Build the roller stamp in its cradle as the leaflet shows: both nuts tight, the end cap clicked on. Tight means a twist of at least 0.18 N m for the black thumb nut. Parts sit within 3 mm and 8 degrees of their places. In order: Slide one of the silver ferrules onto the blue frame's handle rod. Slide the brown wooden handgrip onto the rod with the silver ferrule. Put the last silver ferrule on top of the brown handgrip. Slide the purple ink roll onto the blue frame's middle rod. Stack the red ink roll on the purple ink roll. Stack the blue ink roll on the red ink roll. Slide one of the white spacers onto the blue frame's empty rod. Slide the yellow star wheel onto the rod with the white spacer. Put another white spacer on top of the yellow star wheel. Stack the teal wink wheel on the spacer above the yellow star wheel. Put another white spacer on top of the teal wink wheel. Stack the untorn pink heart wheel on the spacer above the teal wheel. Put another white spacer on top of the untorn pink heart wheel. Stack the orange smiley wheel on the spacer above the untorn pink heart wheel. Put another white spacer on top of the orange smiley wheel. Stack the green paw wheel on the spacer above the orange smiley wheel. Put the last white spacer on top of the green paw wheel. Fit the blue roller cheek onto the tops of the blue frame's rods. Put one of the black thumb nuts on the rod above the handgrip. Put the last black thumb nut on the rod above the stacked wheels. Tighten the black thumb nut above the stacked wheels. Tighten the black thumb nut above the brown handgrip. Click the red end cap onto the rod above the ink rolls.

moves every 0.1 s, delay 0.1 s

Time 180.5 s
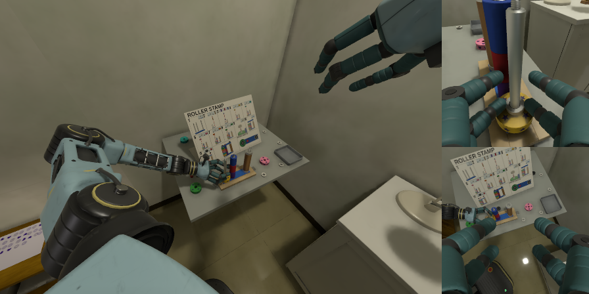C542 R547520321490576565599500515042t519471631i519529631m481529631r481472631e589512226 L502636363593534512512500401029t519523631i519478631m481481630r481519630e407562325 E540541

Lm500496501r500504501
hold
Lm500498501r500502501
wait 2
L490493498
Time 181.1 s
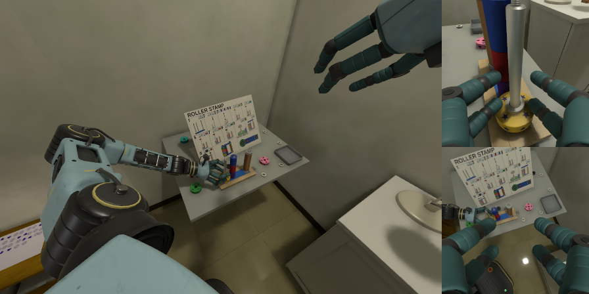C542 R547520321490576565599500515042t519471631i519529631m481529631r481472631e589512226 L502636363593534512513500401032t519524631i519476631m481476631r481523631e407562325 E540541

L478489497500499499500t500505500i500494500m500494501r500506501
L461489497501496497500t500516500i500484500m500484501r500516501
L449493499501491494500m500484500r500516500
L441500505502485493500
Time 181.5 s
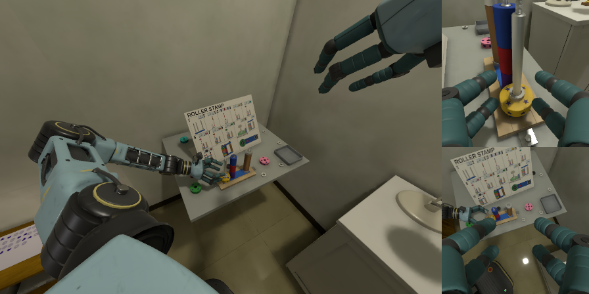C542 R547520321490576565599500515042t519471631i519529631m481529631r481472631e589512226 L494633362593533515515500401049t519533632i519468631m481468632r481532632e404558322 E540541

L438504511502480493500
L437503519502477496500e490491487
L438499526501476499500
L441495533499476502500i500499500
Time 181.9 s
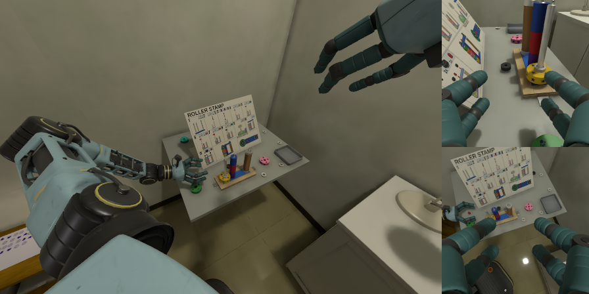C542 R548520321490576565599500515042t519471631i519529631m481529631r481472631e589512226 L473634368589526536537500407063t519540631i519461631m481460631r481540631e401553317 E540541

L444493538498477504500
L449493544497477504500
L454493550497477504500
L461493555497476504500
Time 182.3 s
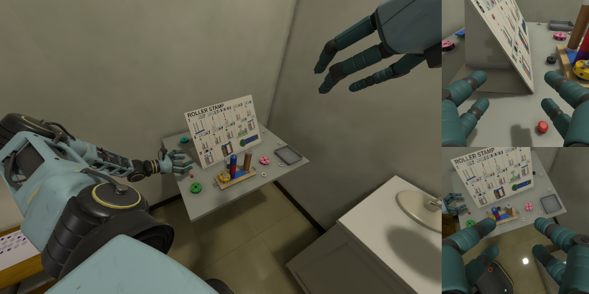C542 R548520321490575565599500515042t519471631i519529631m481529631r481472631e589512226 L454632382576531558561500420064t519540631i519460631m481460631r481540631e398549313 E540541

L467494558497476504500
L474495561497475504500
L480495564497475503500
L485497566497474502500
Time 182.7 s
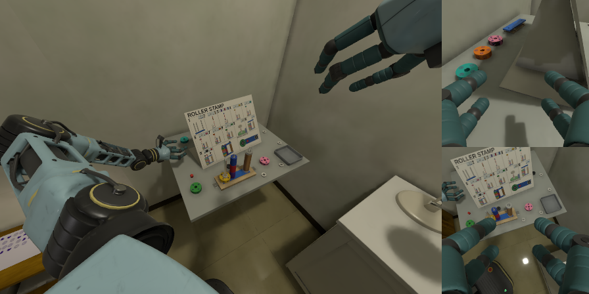C542 R548520321490575565599500515042t519471631i519529631m481529631r481472631e589512226 L443630403556536575580500440064t519540631i519460631m481460631r481540631e399551314 E540541

L489500567497475502500
L494504568497477501500
L498508567498479501500
L501510558499483501500
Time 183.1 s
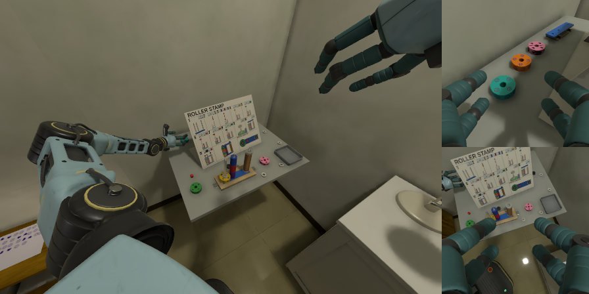C542 R548520321490575565599500515042t519471631i519529631m481529631r481472631e589512226 L439631427533540586593500464064t519540631i519460631m481460631r481540631e404558322 E540541

L503510545500487501500
L503507527
L502503512500496500500
hold
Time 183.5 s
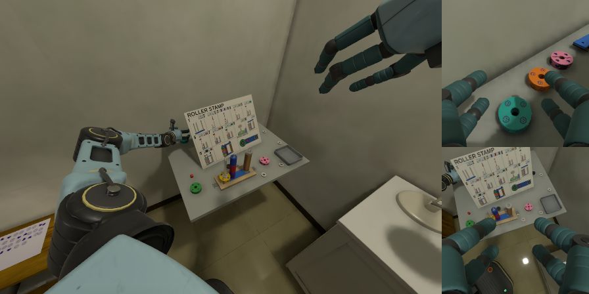C542 R548520320490576565599500515042t519471631i519529631m481529631r481472631e589512226 L439634441521541589597500477064t519540631i519460631m481460631r481540631e415568330 E540541

L500499500
hold
hold
L501510500
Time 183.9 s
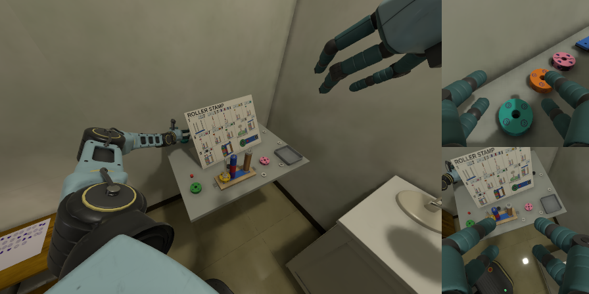C542 R548520320490575565599500515042t519471631i519529631m481529631r481472631e589512226 L439635442520541589597500478064t519540631i519460631m481460631r481540631e416569331 E540541

L501521499e515514507
L501528499
L501526499
L500517498
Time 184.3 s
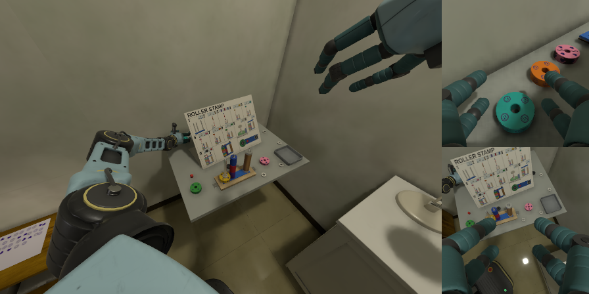C542 R548520320490576565599500515042t519471631i519529631m481529631r481472631e589512226 L439642442521541589597500478064t519540631i519460631m481460631r481540631e420572332 E540541

L500508498
hold
Lt500495500i500506500m500506500r500494500
Lt500497500i500505500m500505500r500495500
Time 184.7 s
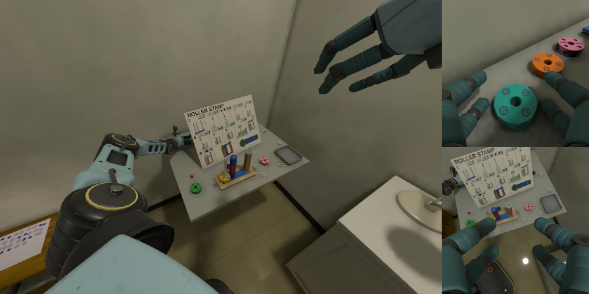C542 R547520320490576565599500515042t519471631i519529631m481529631r481472631e589512226 L439645442520541589597500478064t519540631i519460631m481460631r481540631e423576333 E540541

Lt500487498i500520497m500520497r500480497
Lt500495500i500505500m500505500r500495500
Lt500495500i500503500m500504500r500496500
Lt500493499i500510498m500513498r500487498
